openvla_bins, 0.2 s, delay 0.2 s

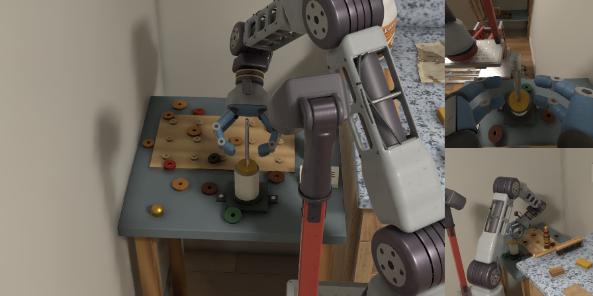R 49 14 1531, -5 97 -24, -100 -3 7, 47, tips 18 -31 131, 18 31 131, -18 32 131, -18 -32 131. Camera 1118, -2 -77 -64

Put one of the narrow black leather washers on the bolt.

126 116 142 133 152 138 75 128 130 127 128 126 127 128 127 127 128 129 127
